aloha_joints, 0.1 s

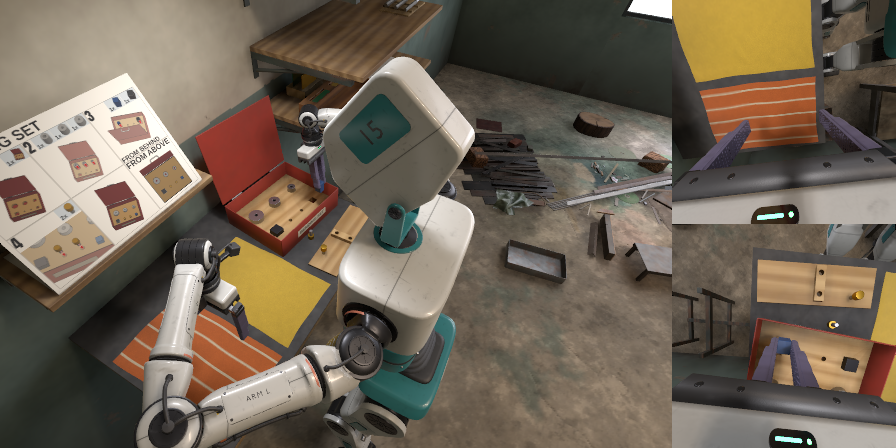R joints 97 57 -96 82 -81 98 -151, 476 -377 143, -16 2 -99, 8 100 1, 23. L joints 111 58 -97 117 -75 95 -31, 390 250 212, 0 0 -100, -100 0 0, 128. Torso joints 373. Base. Camera -41 510 1039, 30 -60 -74, -88 -47 3
[1.937, 1.015, -1.691, 2.043, -1.314, 1.658, -0.544, 1.00, 1.689, 0.988, -1.680, 1.423, -1.420, 1.707, -2.629, 0.18, 0.373, 0.000, 0.000, 0.000]

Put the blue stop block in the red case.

[1.938, 1.016, -1.690, 2.044, -1.313, 1.658, -0.543, 1.00, 1.621, 0.902, -1.689, 1.247, -1.449, 1.642, -2.680, 0.00, 0.373, 0.000, 0.000, 0.000]
